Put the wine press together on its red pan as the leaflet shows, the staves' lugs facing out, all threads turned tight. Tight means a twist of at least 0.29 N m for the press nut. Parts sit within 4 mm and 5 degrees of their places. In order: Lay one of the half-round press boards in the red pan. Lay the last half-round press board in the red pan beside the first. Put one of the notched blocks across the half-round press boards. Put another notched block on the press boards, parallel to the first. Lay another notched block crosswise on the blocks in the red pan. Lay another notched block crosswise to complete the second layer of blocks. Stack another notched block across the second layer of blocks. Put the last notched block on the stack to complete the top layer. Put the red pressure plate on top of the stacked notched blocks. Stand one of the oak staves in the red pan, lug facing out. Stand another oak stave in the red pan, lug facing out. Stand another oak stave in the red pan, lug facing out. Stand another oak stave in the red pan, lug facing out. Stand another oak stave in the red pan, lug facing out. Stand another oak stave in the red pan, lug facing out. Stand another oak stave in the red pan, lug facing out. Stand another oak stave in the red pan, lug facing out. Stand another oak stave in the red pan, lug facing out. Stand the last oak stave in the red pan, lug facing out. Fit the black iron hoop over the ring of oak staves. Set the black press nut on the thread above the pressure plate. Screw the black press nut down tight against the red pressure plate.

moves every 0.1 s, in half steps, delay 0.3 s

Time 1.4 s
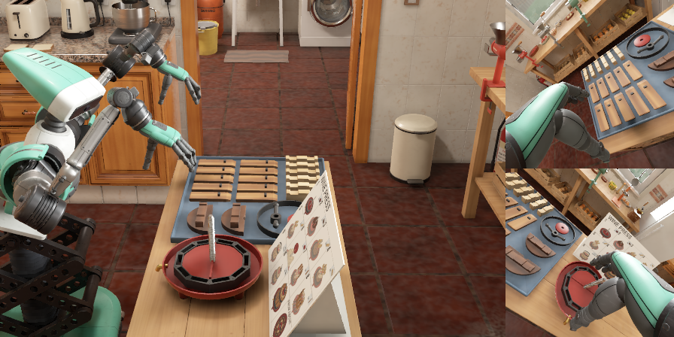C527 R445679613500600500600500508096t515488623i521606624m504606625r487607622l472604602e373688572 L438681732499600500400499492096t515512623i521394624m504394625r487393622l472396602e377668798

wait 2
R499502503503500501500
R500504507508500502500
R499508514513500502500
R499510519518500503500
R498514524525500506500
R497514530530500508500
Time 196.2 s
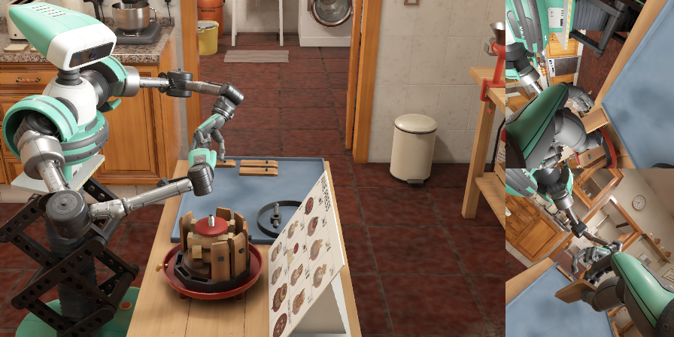C527 R462703648504578563484438577007t515534624i524556625m506556625r490543556l478542551e389694577 L467711688522572434597486518050t515486624i524421626m506421626r490460561l478461556e432684783

R509496409438484501500i498489496 L545508585527436526500r500500502l500500501
R509498416447486501500 L545514585523434528500r500500502
R509500428461488500500 L546520582520434530500
R508504447476492498500t502518494i497491497 L545532580516434532500
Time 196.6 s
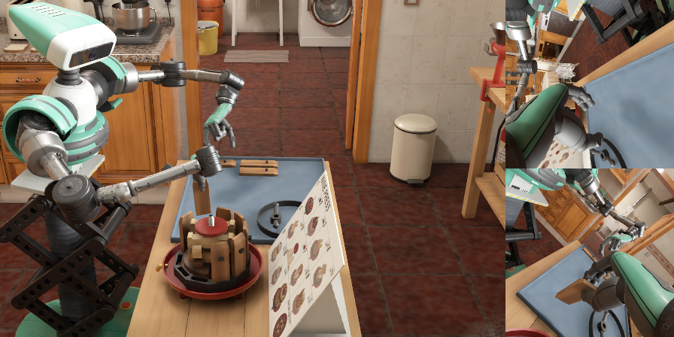C527 R464702629499596529475472593007t515535624i524556626m506557625r490543556l478542551e395683577 L476711708534587465582491557050t515486624i524421626m506421626r490460564l479461559e426678794

R507506464 L544544576513436534500
R503504482496500500500t502517494m500492496 L540558569509436534500
Rt502516494i498492496 L536572562505438532500
R500500500t502516495m500493497 L528586548502448527500
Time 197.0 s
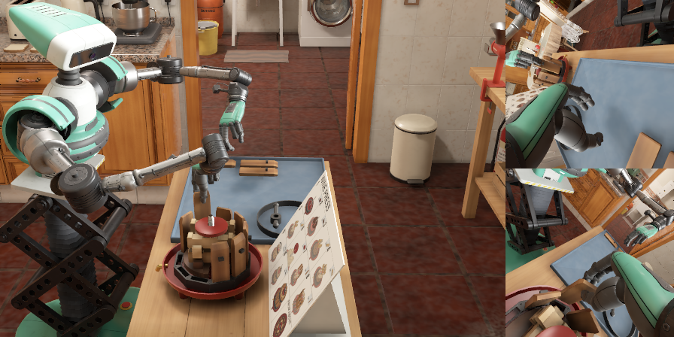C527 R466703614499600505469495595007t515534624i524556626m506556625r490543556l478542551e399677578 L484717726522597491548497588050t515486624i524421626m506421626r490460565l479461560e422676798

Rt502515495i499492497 L520592535500462521500e498518497
Rt502517494m499492496 L510576517500480512500
Rt502519494i499491497m499491496 L503552505499492503500
Rt502518494 L500528500
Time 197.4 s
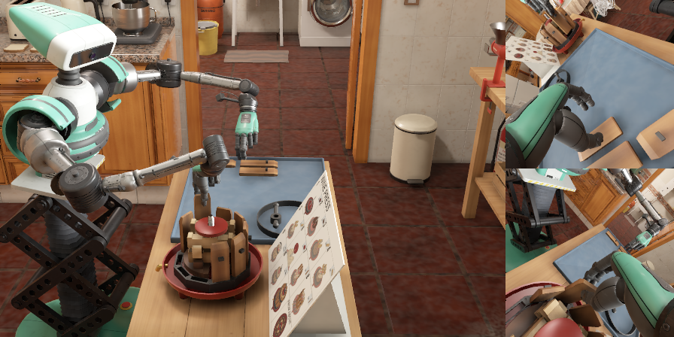C527 R467703613499600504469496595007t515534624i523556625m507556625r490543556l478542551e399677579 L490733738502600499510501600050t515486624i524421626m506421626r490460565l479461560e421680798

Rm499492496
hold
Rt502516494i498492497
Rt502515495
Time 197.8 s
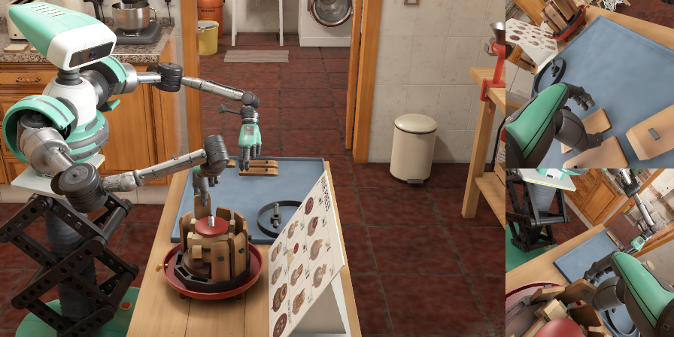C527 R467703613499600504469496595007t515535624i524556625m506557625r490543556l478542551e399677579 L491743740499600498503502600050t515486624i524421626m506421626r490460565l479461560e421682797

Rm500493497
hold
Rt502516495 L497498499
hold
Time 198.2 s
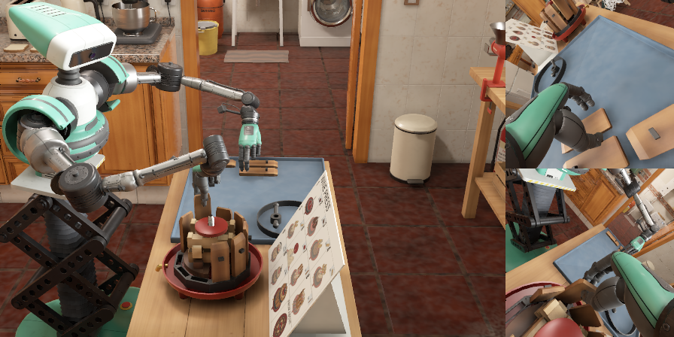C527 R467703613499600504469496595007t515534624i524556626m506556625r490543556l478542551e399677579 L491743740499600499503502600050t515486624i524421626m506421626r490460565l479461560e421682797

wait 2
R501500497 L499502498
R501500495502500499500t502514495i498493497 L501506497500498500500
R502502492503500498500 L500508496
R503504489503500498500 L501508497
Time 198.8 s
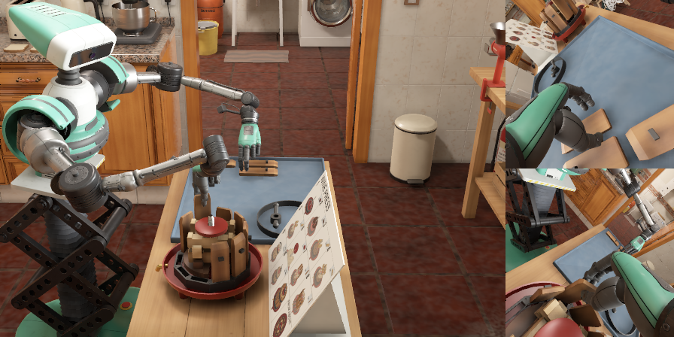C527 R467703613499600504469496595007t515534624i524556626m507557625r490543556l478542551e399677579 L491742740499600499504501600050t515486624i524421626m506421626r490460565l479461560e421682798

R502506492503500498500t502516494i499492497m499492496 L499508498
R501506495t502518494i499491497m499491496 L500508500
R499508498t502519493i498490496 L500510500
R500508500 L500512500
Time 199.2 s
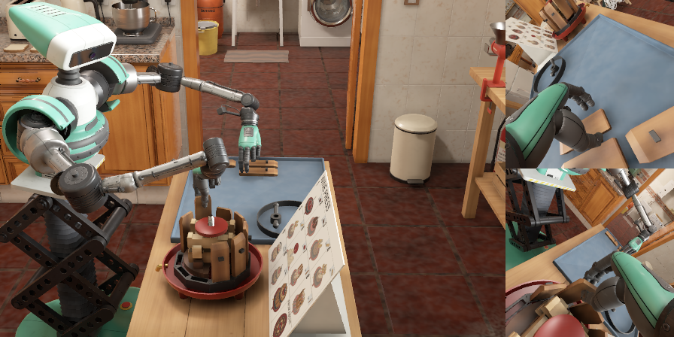C527 R467704611500600506469494595007t515534624i523556625m507557625r490543556l478542551e399677579 L491744739499600499503501600050t515486624i524421626m506421626r490460565l479461560e421683797

R500508500 L498512501
R500510500 L499506498
R498512501 L500502496
R498512501 L499500494
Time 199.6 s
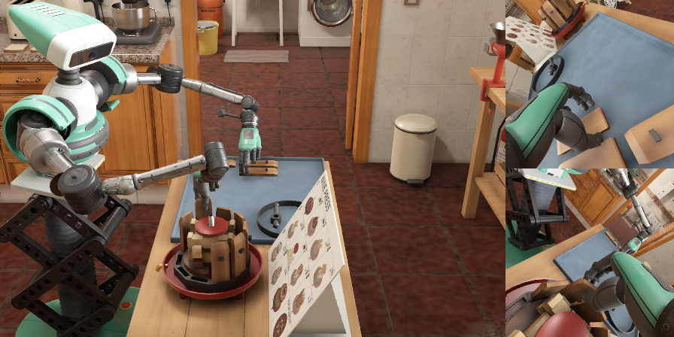C527 R467706611500600507469494595007t515535624i523556625m506556625r490543556l478542551e399678578 L491746739499600499503501600050t515486624i524421626m506421626r490460565l479461560e421684797

R499498498 L499500503
R501498497
hold
hold
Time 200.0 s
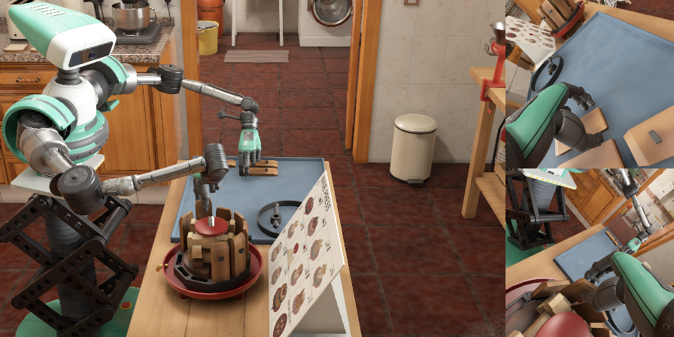C527 R467707611501600507469494595007t515535624i523556625m506556625r490543556l478542551e399678578 L491747738499600499503502600050t515486624i524421626m506421626r490460565l479461560e421684796

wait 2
R500496500
R500492500
R499490503
R499492503503500501500
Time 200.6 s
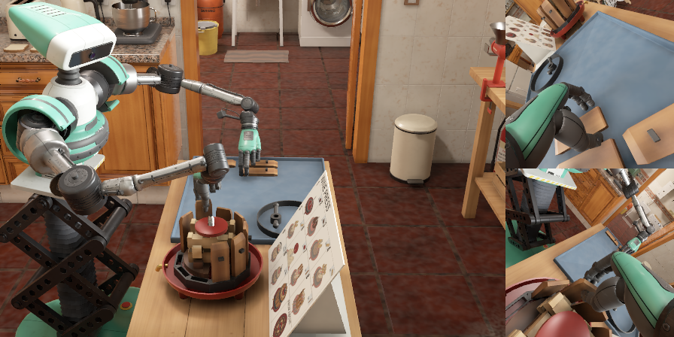C527 R467707611500600507469494595007t515535624i523556625m506556625r490543556l478542551e399678578 L491747739499600499503501600050t515486624i524421626m506421626r490460565l479461560e421684797

hold
hold
hold
R500500500
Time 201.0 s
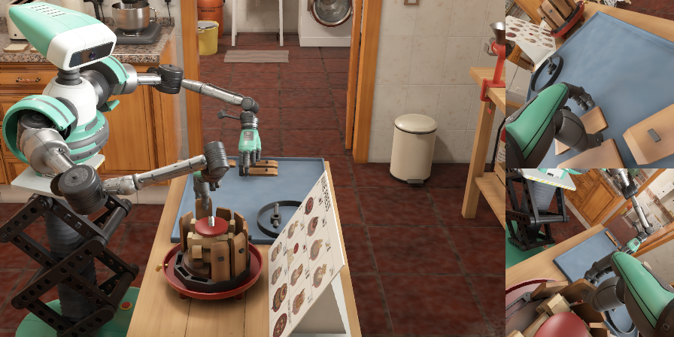C527 R467705611500600507469493595007t515535624i523556625m506556625r490543556l478542551e399678579 L491747739499600499503501600050t515486624i524421626m506421626r490460565l479461560e421684797

R500502500497500499500
R500504500497498499500 L500498500500502500500
R498506501
R498510501i499491497m499490495
R499512498 L500500500
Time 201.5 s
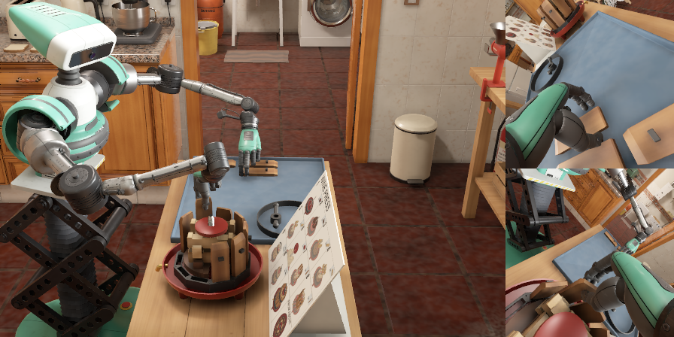C527 R468706611500600507469493595007t515535624i523556625m506556625r490543556l478542551e399678579 L491747739499600499503501600050t515486624i524421626m506421626r490460565l479461560e421684797

R499512498 L499500498
R500510500 L500500496
R500510500 L499502494
R500510500t502518494 L500502496
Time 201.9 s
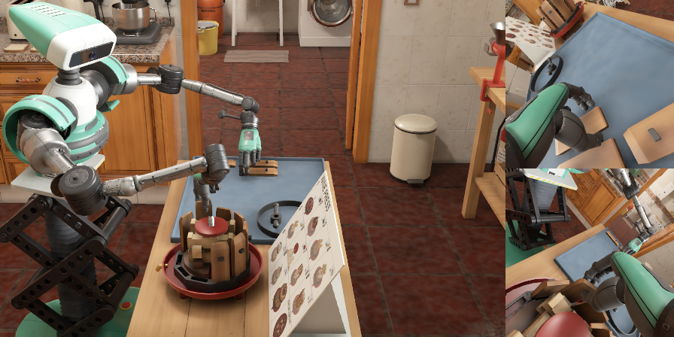C527 R467708611500600507468494595007t515535624i524557625m505556625r490543556l478542551e399679579 L491747739499600499504501600050t515486624i524421626m506421626r490460565l479461560e421684797

R500512500 L499504498
R500512500 L500506500
R498512501t502517494m500491496 L500506500
R498510501
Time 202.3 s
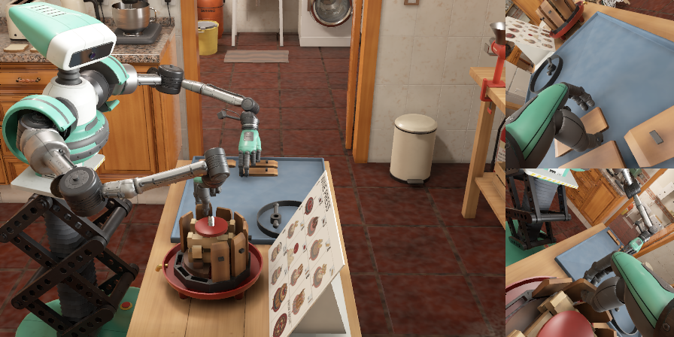C527 R468710611500600507468493595007t515535624i524556625m505556625r490543556l478542551e399679579 L491747738499600499504501600050t515486624i524421626m506421626r490460565l479461560e422685796

R500510500
R500510500
R500508500
R500498500t501516495i498492497m500492496
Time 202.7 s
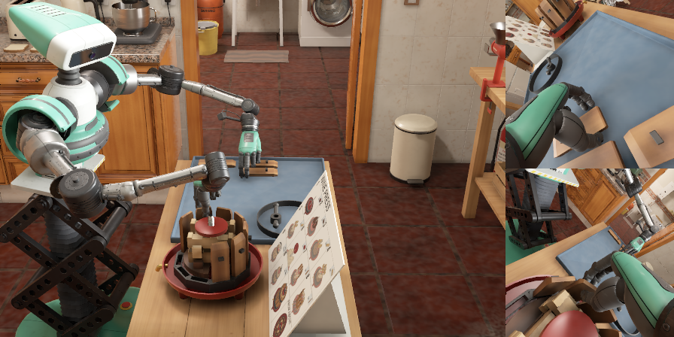C527 R467713611500600507468494595007t515534624i524556625m506556625r490543556l478542551e398681579 L491748738499600499504501600050t515486624i524421626m506421626r490460565l479461560e422685796

hold
hold
R500500500
hold
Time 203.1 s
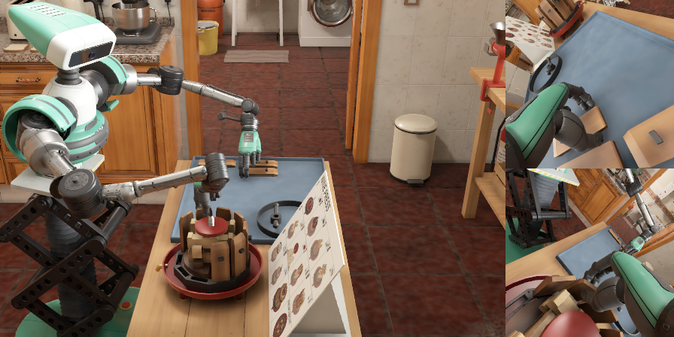C527 R467713611500600507468494595007t515534624i524556625m506556625r490543556l478542551e399681579 L491748738499600499504501600050t515486624i524421626m506421626r490460565l479461560e422685796

hold
R498500501t501513496i499494498m500494497 Lt500497500i499503500m500503500
R498500504t500504499i500498499m500498499 Lt500495500i499505500m500505500
R498498504t500499500i500501500m500501500 Lt500495500i500505500m500506500
R499494503t500499500i500501500 Lt500495500i500505500m500506500
R499480503t500498500i500502500m500502500 Lt500499500i500501500m500501500
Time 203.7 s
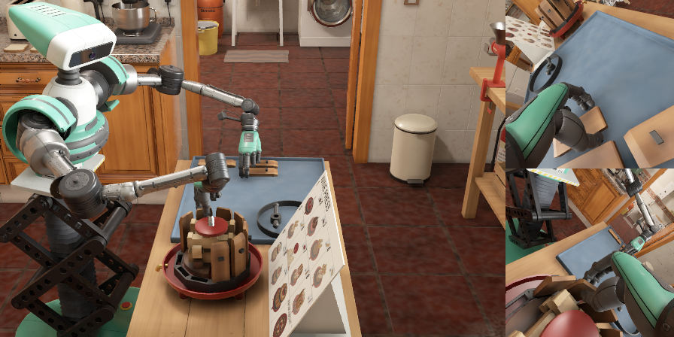C527 R468713611500600507468494595007t515534624i524556625m506556625r490543556l478542551e399681579 L491748738499600499504501600049t515486625i524422626m506421626r490460565l479461560e422685796

R499462503t500498500i500502500m500502500 Lt501487498i499506499m500505498r500500499l500500499
R499432505t500495500i500507500m500507500r500499501l500499501 Lt502474493i499512497m500511496r500500497l501500497
R498408508t500490500i500512500m500512500r500497503l500500503 L500498500t503465489i498517495m499515494
R498400513501506497500t500486500i500515500m500515500r500498506l501498505 L499490498t503467490r500500497l501499497
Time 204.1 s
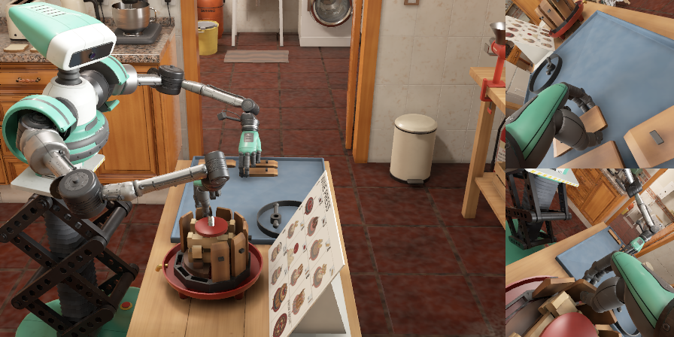C527 R467712612500600507468494595011t515532625i524558626m506558626r490543556l478542551e399680579 L491748738499600499504501600042t515483625i524426626m506427626r490460565l479461560e422685796

R499404519503512494500t501484500i500517500m500517500r500499504l500499503e500466496 L497480495t503467489i498519495m499517494r500500497l500500497
R496412525509524483500t501483500i500517500m500517500r500500503l501498503 L491468484501504497500t503467490i499518496l500500498
R496420533514538473500t500484500i500516500m500516500r500500502l501499503 L483460471502508492500t503469491i499517496m500516495r500500497l500500498
R493430543515550466500t500490500r500500502l501499503 L475458454503514482500t502471492i499516497m500514496l500499498
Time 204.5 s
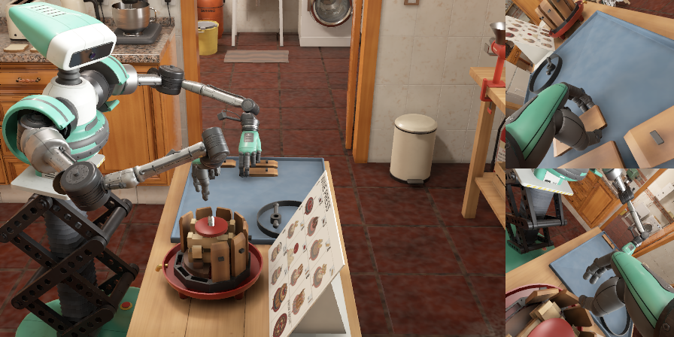C527 R467695613501600507470494595033t514522625i524570626m506570626r490540559l478541554e401675579 L491748738499600499504501600038t515480624i523427625m506428625r490460562l479461556e422685796

R493438555513556460500r500500502 L470458445504522475500t502473493i499514497m500513496r500499497l500499498
R495452570509558456500r500500502l500500502 L467460443504528467500t502476494i499513497m500512496l500499498
R498468580506556455500r500500502 L466462441504532463500t502478495i499512498m499511497
R500484588502556455500e452488482 L465464440500534461500t501480495i499511498m499510497r499499499l500499499
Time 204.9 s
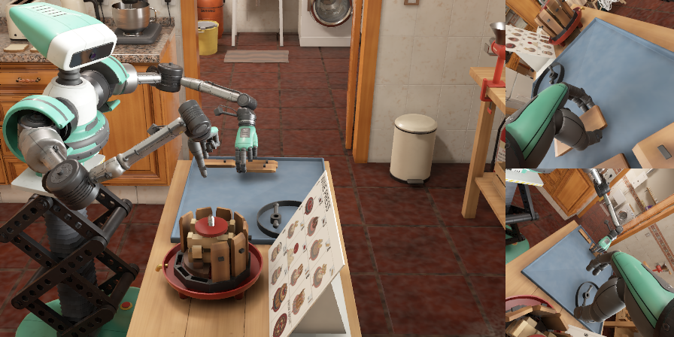C527 R467678620519597512492489599072t515503625i524590626m506590626r490540563l479539558e393672573 L488741732505600500509499600038t515481624i524427625m506428625r491460559l479460554e421683798

R500496591497556455500e480484493 L466464439497536460500t501480496l500499499
R501508592491552457500e517488506 L467466443496534461500r499498499
R502518591487548459500 L469468446492534463500t502478495m500511496
R507524591489542465500 L470470445490534464500
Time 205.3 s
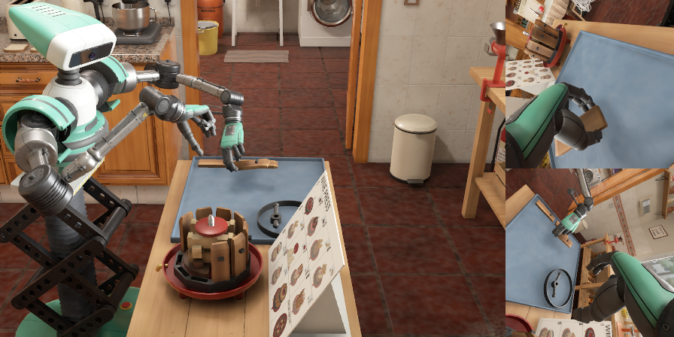C527 R467671635551586501528483594075t515501625i524591626m506591626r490540565l479539560e380672567 L483733720530595499529492595039t515481624i524427626m506427625r490459557l478459552e419681800

R510528592490536471500 L471470443488534463500e498496501
R513538594493522481500 L473468442486532464500t502476494i498512497
R516550599497510490500 L474466443485530467500
R523562591 L475468445488524475500t503476494
